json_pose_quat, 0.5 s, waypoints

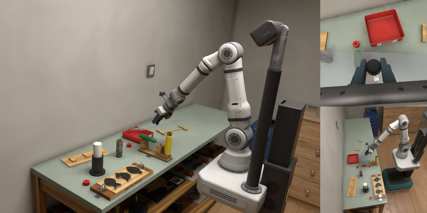R 554 -9 986, 60 -6 -80, -14 -99 -3, 27. Base. Camera -323 1311 1564, 52 -80 -29, -82 -56 8
{"arm": {"position": [0.554, -0.009, 0.986], "rotation": [0.009, 0.946, -0.071, 0.316], "gripper": 0.027}, "base": [0.000, 0.000, 0.000]}

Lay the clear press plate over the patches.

{"arm": {"position": [0.507, 0.193, 0.981], "rotation": [0.026, 0.924, 0.012, 0.381], "gripper": 0.021}}
